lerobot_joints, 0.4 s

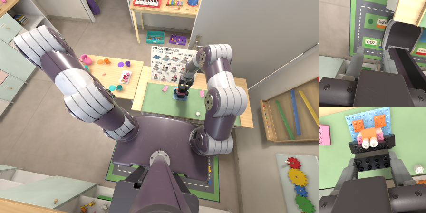R joints -11 41 32 79 0 28 12, 476 -105 155, 0 0 -100, -1 -100 0, 62. L joints 49 13 40 117 0 10 -50, 232 389 208, 0 0 -100, 0 -100 0, 36. Torso joints 846. Base. Camera -3 11 898, 36 6 -93, 16 -99 0
{"right_j1.pos": -11.3, "right_j2.pos": 41.5, "right_j3.pos": 31.9, "right_j4.pos": 79.1, "right_j5.pos": 0.1, "right_j6.pos": 27.5, "right_j7.pos": 12.0, "right_grip.pos": 66, "left_j1.pos": 49.4, "left_j2.pos": 13.2, "left_j3.pos": 40.0, "left_j4.pos": 117.4, "left_j5.pos": -0.1, "left_j6.pos": 9.7, "left_j7.pos": -49.5, "left_grip.pos": 38, "t1.pos": 845.5, "forward.pos": 0.0, "left.pos": 0.0, "turn_left.pos": 0.0}

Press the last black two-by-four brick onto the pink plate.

{"right_j1.pos": -11.4, "right_j2.pos": 43.4, "right_j3.pos": 32.0, "right_j4.pos": 77.8, "right_j5.pos": 0.1, "right_j6.pos": 26.9, "right_j7.pos": 12.1, "right_grip.pos": 56, "left_j1.pos": 49.4, "left_j2.pos": 13.2, "left_j3.pos": 39.9, "left_j4.pos": 117.3, "left_j5.pos": -0.1, "left_j6.pos": 9.7, "left_j7.pos": -49.5, "left_grip.pos": 38, "t1.pos": 845.5, "forward.pos": 0.0, "left.pos": 0.2, "turn_left.pos": 0.0}
